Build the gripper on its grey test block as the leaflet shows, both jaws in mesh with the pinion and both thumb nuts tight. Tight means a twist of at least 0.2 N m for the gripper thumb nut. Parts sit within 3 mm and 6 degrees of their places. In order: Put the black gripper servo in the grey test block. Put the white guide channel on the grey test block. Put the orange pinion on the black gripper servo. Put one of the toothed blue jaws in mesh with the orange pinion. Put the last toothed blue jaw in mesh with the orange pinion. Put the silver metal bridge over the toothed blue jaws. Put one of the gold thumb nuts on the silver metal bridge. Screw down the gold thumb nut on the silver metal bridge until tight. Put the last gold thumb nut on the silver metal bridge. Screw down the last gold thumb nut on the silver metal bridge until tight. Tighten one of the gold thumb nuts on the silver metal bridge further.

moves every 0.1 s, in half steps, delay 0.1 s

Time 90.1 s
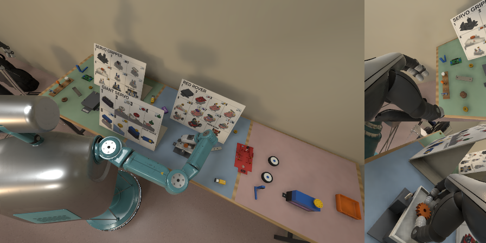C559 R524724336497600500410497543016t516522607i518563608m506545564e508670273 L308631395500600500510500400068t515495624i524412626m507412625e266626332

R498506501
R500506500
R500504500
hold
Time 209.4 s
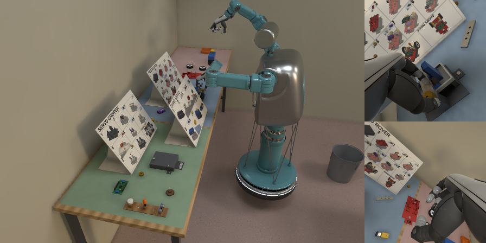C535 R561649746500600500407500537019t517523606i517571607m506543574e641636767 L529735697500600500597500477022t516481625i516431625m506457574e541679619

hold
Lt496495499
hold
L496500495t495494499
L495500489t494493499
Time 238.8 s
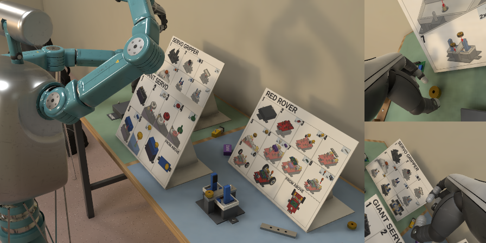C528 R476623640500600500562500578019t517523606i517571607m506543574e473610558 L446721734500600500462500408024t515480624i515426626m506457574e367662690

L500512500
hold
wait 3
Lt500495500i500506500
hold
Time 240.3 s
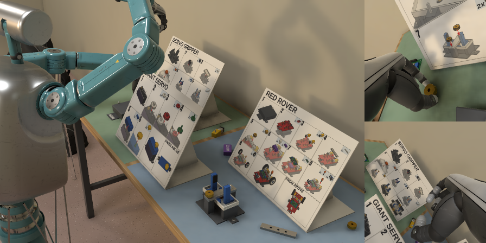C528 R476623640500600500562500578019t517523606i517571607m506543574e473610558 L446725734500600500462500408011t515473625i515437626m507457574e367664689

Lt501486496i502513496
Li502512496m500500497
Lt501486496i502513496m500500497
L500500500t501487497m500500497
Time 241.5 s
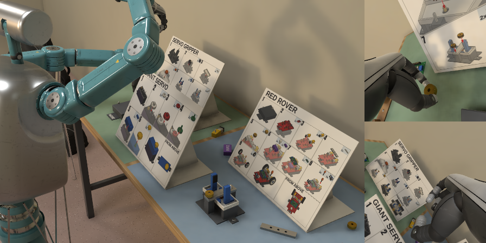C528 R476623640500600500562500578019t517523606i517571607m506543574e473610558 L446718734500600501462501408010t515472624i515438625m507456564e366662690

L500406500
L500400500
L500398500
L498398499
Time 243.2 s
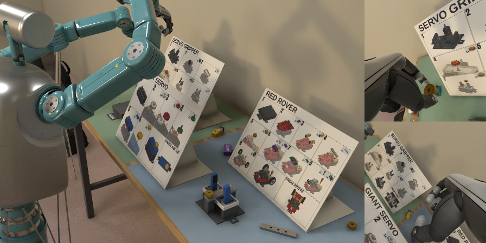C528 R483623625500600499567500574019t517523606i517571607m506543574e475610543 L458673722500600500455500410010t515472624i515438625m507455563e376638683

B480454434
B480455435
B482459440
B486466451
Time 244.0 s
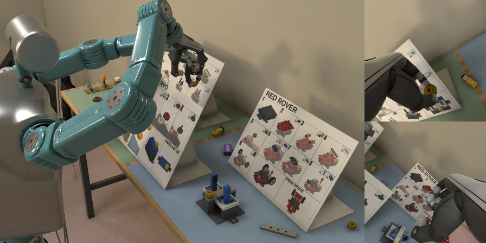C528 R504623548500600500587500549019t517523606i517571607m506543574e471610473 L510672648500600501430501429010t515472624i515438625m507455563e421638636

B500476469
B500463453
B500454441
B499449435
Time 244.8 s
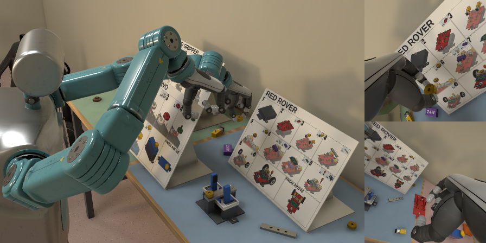C528 R514623478500600500597500523019t517523606i517571607m506543574e460610416 L547673572500600500413500451010t517472624i515438625m507455563e458638587

B500479472
B500492489
hold
hold
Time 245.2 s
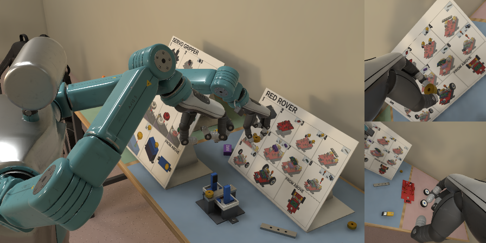C528 R512623455500600500599500514019t517523606i517571607m506543574e453610398 L555672546500600501409501460010t517472624i515438625m507455563e467638568

hold
hold
hold
hold
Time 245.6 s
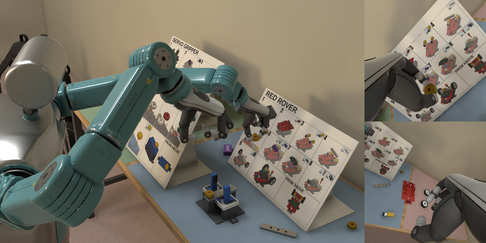C528 R512623457500600500599500514019t517523606i517571607m506543574e454610399 L554673547500600500409500459010t517472624i515438625m507455563e467638569

hold
Lt500487497
hold
hold
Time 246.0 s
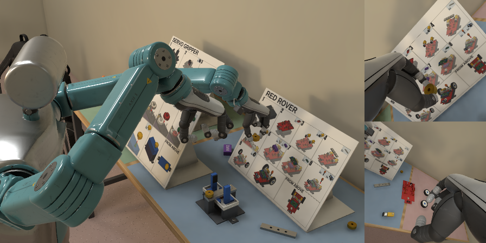C528 R512623457500600500599500514019t517523606i517571607m506543574e454610399 L554673547500600500409500459010t517472624i515438625m507455563e467638569

L484516487500496500500
L466534475500490500500
L453552468500488500500
L450560467499488502500
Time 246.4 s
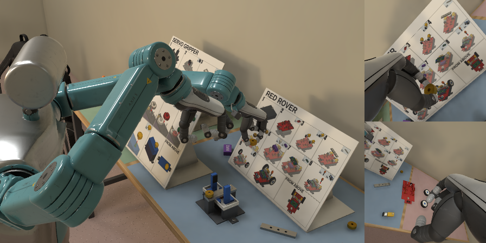C528 R512623457500600500599500514019t517523606i517571607m506543574e454610399 L551676545501600500410501456010t516472624i515438625m507455563e467639572

L451570472499490502500
L458578480
L466578487500498500500e499534520
L472572492e499530515
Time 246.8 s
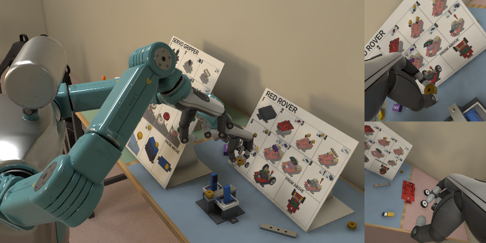C528 R512623457500600500599500514019t517523606i517571607m506543574e454610399 L541691538501600500413500450010t516472624i515438625m507455563e467647578

L478558495e499526511
L485544499499500502500
L492522498
L496510498
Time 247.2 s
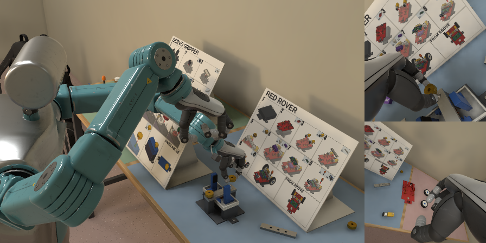C528 R512623457500600500599500514019t517523606i517571607m506543574e454610399 L536703537501600500413500450010t516472624i515438625m507455563e466653581

hold
hold
L501504503502500501500
L501510503t499487496
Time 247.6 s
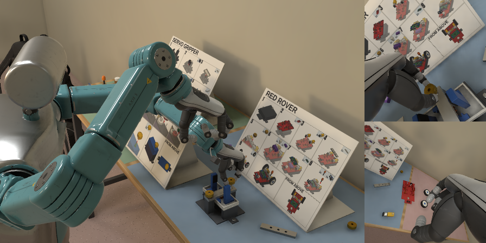C528 R512623457500600500599500514019t517523606i517571607m506543574e454610399 L536705537500600500413500450010t516472624i515438625m507455563e466653581

L501514503
L500510500
L500506500
L500502500
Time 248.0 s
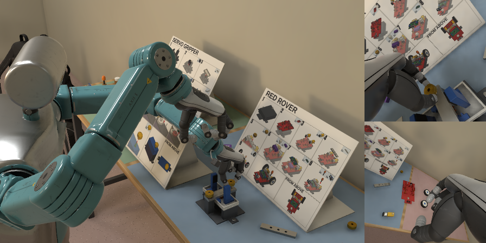C528 R512623457500600500599500514019t517523606i517571607m506543574e454610399 L536707537500600501413500450010t515471624i515438625m507455563e466655581

hold
hold
L500504500
L500508500
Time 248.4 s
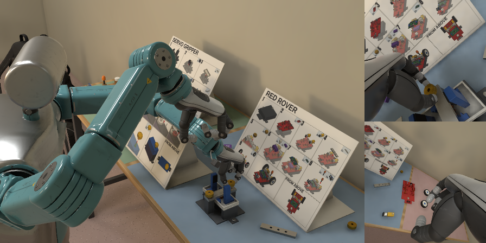C528 R512623457500600500599500514019t517523606i517571607m506543574e454610399 L536707538500600501413500450010t515471624i515438625m507455563e466655581

L500508500
L500506500
hold
hold
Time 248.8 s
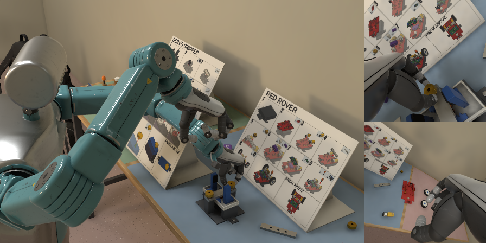C528 R512623457500600500599500514019t517523606i517571607m506543574e454610399 L536709537500600501413500450010t515472624i515437625m507455563e466655580

hold
Lt501494498i501507498
Lt501500500i500501500
Lt500501500i500499500
Lt500501500i500498500
Lt499502500i500498500
L500502500t500503500i500498500
Lt500506500i500493500m500500503
Lt500504500m500501507
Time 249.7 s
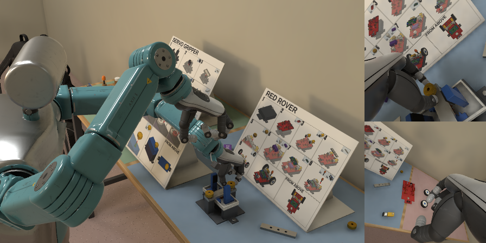C528 R512623457500600500599500514019t517523606i517571607m506543574e454610399 L536709538500600501413500450014t515474624i515435626m507455563e466656580

Li500495500m500502508
Lm499501507
L500498500m499500505
L499496497
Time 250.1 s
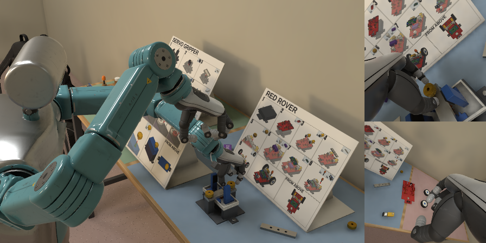C528 R512623457500600500599500514019t517523606i517571607m506543574e454610399 L536709538500600501413500450020t515478624i515428626m506457572e466656580

L499496497
L499498497i500501500
hold
hold
L517500498
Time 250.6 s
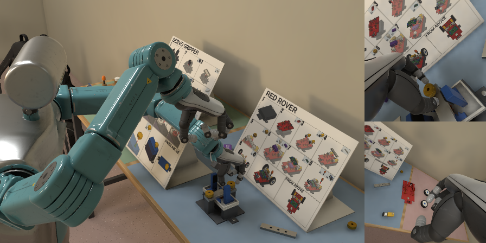C528 R512623457500600500599500514019t517523606i517571607m506543574e454610399 L536708537500600500413500450020t515478624i515428626m506457574e466655580

L529500497498500499500
L519502503
L501500514
L493500521t500497501
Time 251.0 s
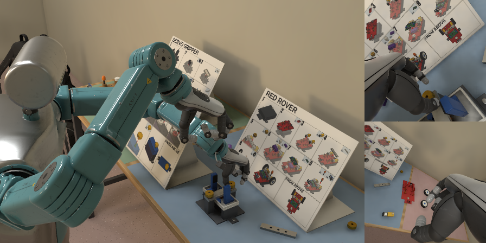C528 R512623456500600500599500514019t517523606i517571607m506543574e454610399 L539708537500600500413500450022t515480624i515429626m506457574e467656578

L487500520t498496500
L469502506t497494500
L456502488t497493499e496494516
L469500477t499497500
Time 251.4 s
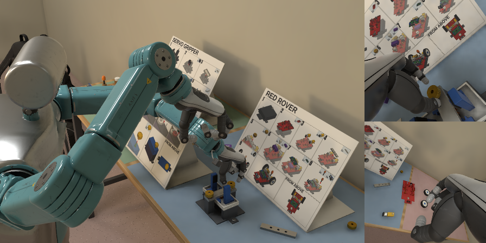C528 R512623457500600500599500514019t517523606i517571607m506543574e454610399 L536708539500600500413500450021t516479625i515429626m506457574e466656583

L493498478t500501500
L507500479i500503499
L514500478i501506499
L529500493i501507499
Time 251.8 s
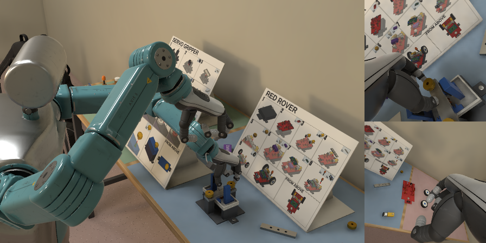C528 R512623457500600500599500514019t517523606i517571607m506543574e454610399 L533708536500600500414500449021t515477625i514424626m506457574e466655581

L544500512i501507499
L530500520500500500500i500503500
L505500521i499499500
L493500521i500498500
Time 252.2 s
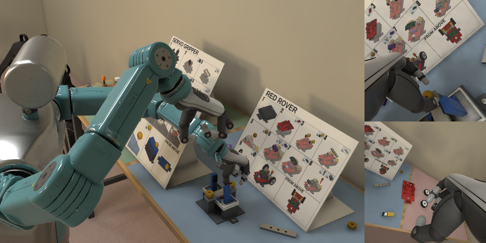C528 R512623456500600500599500514019t517523606i517571607m506543574e454610399 L539708537500600500413500450021t516480625i515430625m506457574e467655578

L487502520t498497499i500499500
L469502506
L456500490t497495499
L470500480e501494503
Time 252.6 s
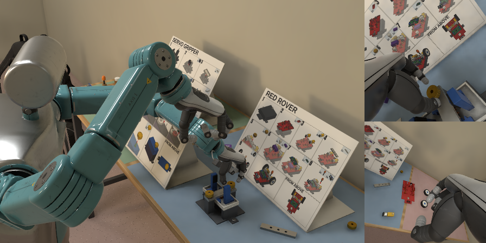C528 R512623457500600500599500514019t517523606i517571607m506543574e454610399 L535709539500600500414500450020t515478624i515429625m506457574e465656583

L495500479t500499500
L508500477t500501501
L512500477i501505500
L529500493
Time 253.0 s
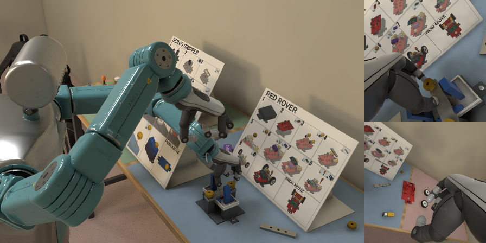C528 R512623457500600500599500514019t517523606i517571607m506543574e454610399 L533708536500600500414500449021t515477624i514424626m506457574e466655581

L544500512i501507499
L530500520i500503499
L505502521i499500500
L493500521t500498499
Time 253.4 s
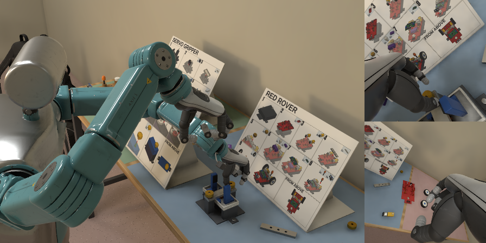C528 R512623456500600500599500514019t517523606i517571607m506543574e454610399 L539708537500600500413500450021t516480625i516430625m506457574e467656578

L487502520
L469502506t497496499
L456500490t497495499
L470500480
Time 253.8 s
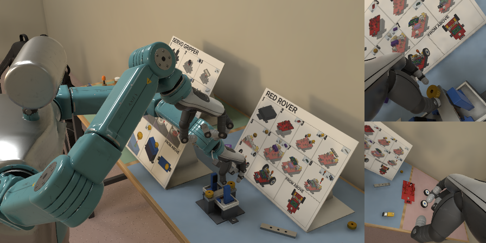C528 R512623457500600500599500514019t517523606i517571607m506543574e454610399 L536709539500600500414500450021t516479625i515429626m506457574e466656582

L495500479t500499500
L508500477t501501500i501502499e506492476
L514500478i502504499
L531500494i502506499
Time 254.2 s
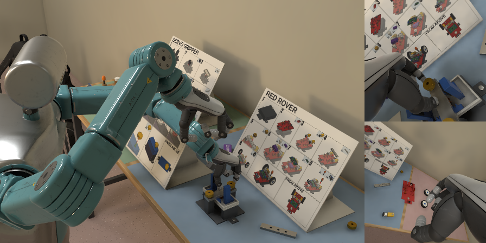C528 R512623457500600500599500514019t517523606i517571607m506543574e454610399 L533709536500600500414500449021t515477624i514424626m506457574e466655581

L544500512i501507499
L530500520i500503500
L506500519i499500500
L497500514
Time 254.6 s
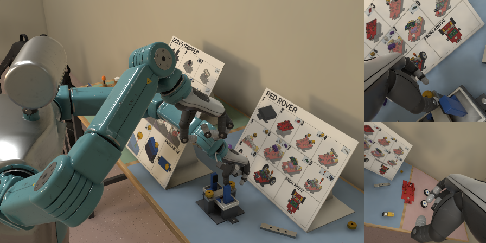C528 R512623456500600500599500514019t517523606i517571607m506543574e454610399 L539709537500600500413499450021t516479624i516430625m506457574e467655577

Lt497497500
Lt496496500
hold
Lt495494499
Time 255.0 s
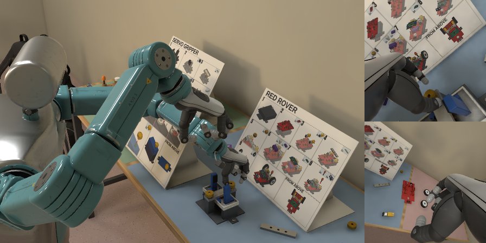C528 R512623456500600500599500514019t517523606i517571607m506543574e454610399 L539708538500600500413500450023t518481625i515429625m506457574e466656579

L496502512t495494499
L489502517t494493499
L471502507
L457500491t496493499
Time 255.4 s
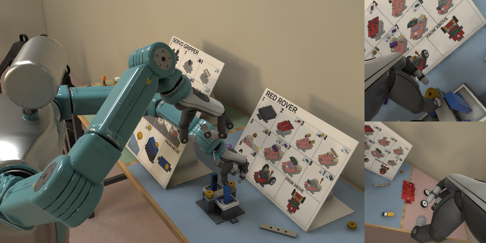C528 R512623456500600500599500514019t517523606i517571607m506543574e454610399 L538709539500600500413500450022t516480625i515429625m506457574e466656581

L470500480t500498499
L493500478t503502500
L507500479
L513500480t502503501i501504500
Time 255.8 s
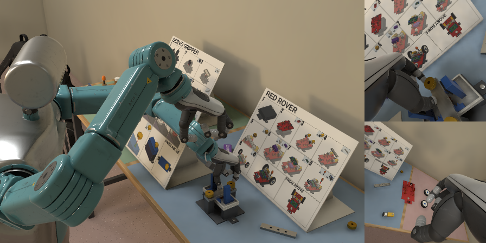C528 R512623457500600500599500514019t517523606i517571607m506543574e454610399 L533709537500600500414500449019t513475624i514425625m506457574e466656582

L529500493i502506500e506494476
L544500510i502507500e505494478
L532500521i501503500
L505500521
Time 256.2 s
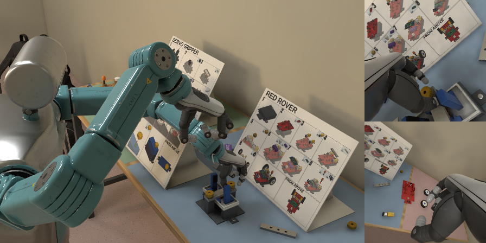C528 R512623456500600500599500514019t517523606i517571607m506543574e454610399 L538709536500600500414500450020t515478625i516429626m506457574e467655577

L491500522i499499500
L487502520t498497499
L471502507t497496499
L456502488t497495499
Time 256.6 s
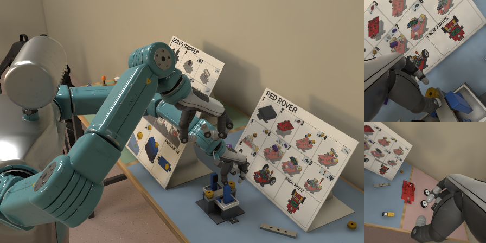C528 R512623456500600500599500514019t517523606i517571607m506543574e454610399 L538709539500600500413500450023t517481625i515429626m506457574e466655581

L468500479
L493500478t500499500
L508500477t501501500
L514500478i501505499
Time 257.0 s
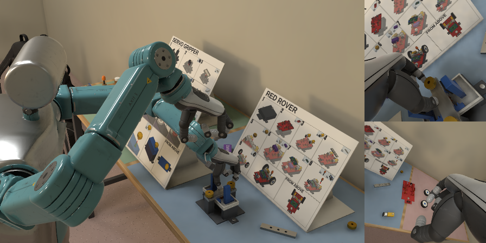C528 R512623457500600500599500514019t517523606i517571607m506543574e454610399 L533709536500600500414500449021t514477624i514424626m506457574e466656581

L531500494i502507499
L544500512i501508499
L529500522i500503500
L505500521i499500500e497492514
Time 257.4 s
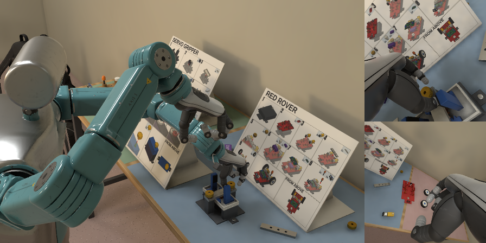C528 R512623456500600500599500514019t517523606i517571607m506543574e454610399 L539709536500600500414500450019t515478624i516430625m506457574e467656577

L493500521i499498500
L487500520t497497500i500499500
L469502506i500499500
L456502490t496495499
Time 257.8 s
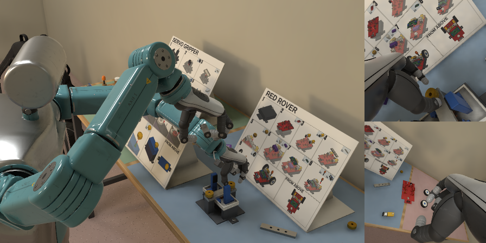C528 R512623456500600500599500514019t517523606i517571607m506543574e454610399 L538709539500600500413500450023t518481625i515429625m506457574e466655581

L470500480
L495498479t500499500
L508500477t501501500i500503500
L512500477i501505500
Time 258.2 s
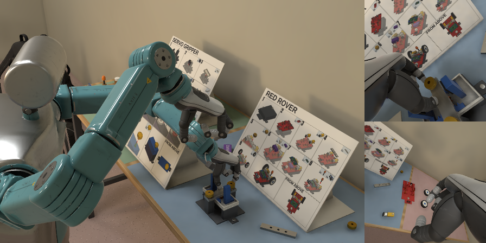C528 R512623457500600500599500514019t517523606i517571607m506543574e454610399 L533709536500600500414500449021t514477624i514424626m506457574e466656581

L529500493i501507499
L544500512i501508499
L531500523i500503499
L507500522i500499500
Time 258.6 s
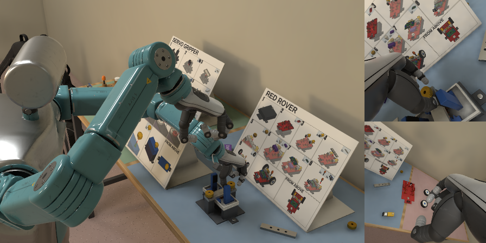C528 R512623456500600500599500514019t517523606i517571607m506543574e454610399 L538709536500600500414500450019t515477624i515430625m506457574e467656577

L493500521
L487502520t497497500
L469502506t496496500e495494527
L456502490t496495500e496492520
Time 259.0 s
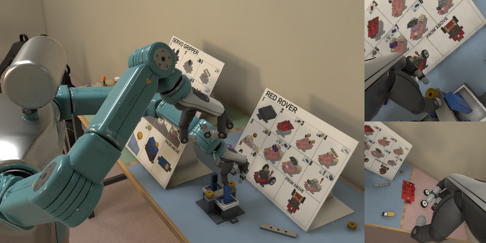C528 R512623456500600500599500514019t517523606i517571607m506543574e454610399 L538709539500600500413500450023t518481625i515429625m506457574e466656581

L470500480
L493498478t501500500
L506500476t501501500i500503500
L514500478i501506500
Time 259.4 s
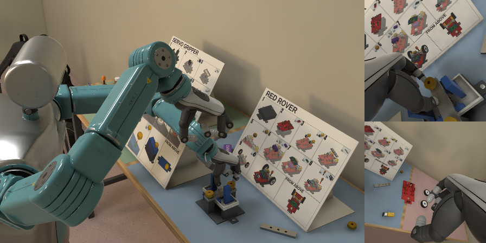C528 R512623457500600500599500514019t517523606i517571607m506543574e454610399 L533709537500600500414500449021t514477625i515424625m506457574e466655582

L531500494i501507500
L544500512i501508500
L530500520i500503500
L506500519i500500499
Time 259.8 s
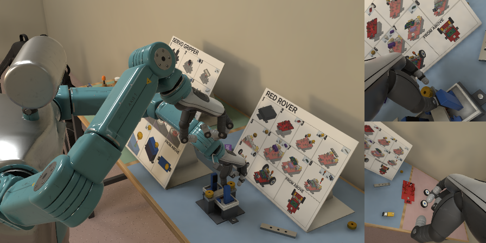C528 R512623456500600500599500514019t517523606i517571607m506543574e454610399 L538709536500600500414500450019t515478625i515430626m506457574e467656577

L497500514i500498500
hold
Lt497496499
Lt496495499
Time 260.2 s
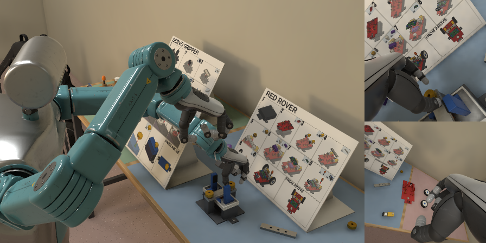C528 R512623456500600500599500514019t517523606i517571607m506543574e454610399 L539709538500600500413500450023t518481625i516429626m506457574e466656579

L499502506
L495502513t495494499
L489500517t495494499
L472500506t494493499
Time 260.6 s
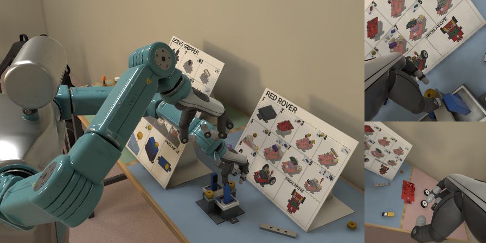C528 R512623456500600500599500514019t517523606i517571607m506543574e454610399 L538709539500600500413500450023t517481625i516428626m506457574e466656581

L458500489t496493499
L470502480t500498500
L493500478t503502501
L507500479i500503499e508494477
